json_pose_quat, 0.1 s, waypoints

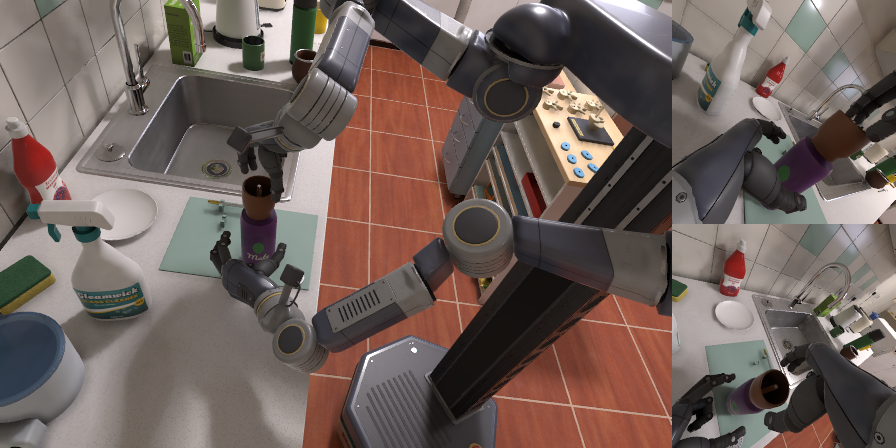R 477 -292 226, 0 1 -100, 20 -98 -1, 71, tips 15 4 124, 24 90 125, 6 90 125, -10 40 65, -22 39 60. L 503 -257 103, -49 -84 -24, -86 51 1, 88, tips 15 4 124, 24 -98 125, 7 -98 125, -10 -39 65, -22 -39 59. Base. Camera 661 214 720, -39 -56 -73, -89 43 14
{"right": {"position": [0.477, -0.292, 0.226], "rotation": [0.005, -0.995, -0.102, -0.001], "gripper": 0.071, "thumb": [0.015, 0.004, 0.124], "index": [0.024, 0.090, 0.125], "middle": [0.006, 0.090, 0.125], "ring": [-0.010, 0.040, 0.065], "little": [-0.022, 0.039, 0.060]}, "left": {"position": [0.503, -0.257, 0.103], "rotation": [0.536, 0.393, -0.682, 0.304], "gripper": 0.088, "thumb": [0.015, 0.004, 0.124], "index": [0.024, -0.098, 0.125], "middle": [0.007, -0.098, 0.125], "ring": [-0.010, -0.039, 0.065], "little": [-0.022, -0.039, 0.059]}, "base": [0.000, 0.000, 0.000]}

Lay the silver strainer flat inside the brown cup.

{"right": {"position": [0.434, -0.297, 0.195], "rotation": [0.005, -0.999, -0.041, -0.001], "ring": [-0.010, 0.040, 0.066], "little": [-0.021, 0.040, 0.059]}, "left": {"position": [0.528, -0.216, 0.114], "rotation": [0.533, 0.393, -0.685, 0.304], "index": [0.024, -0.099, 0.126], "ring": [-0.010, -0.040, 0.066], "little": [-0.021, -0.039, 0.059]}}
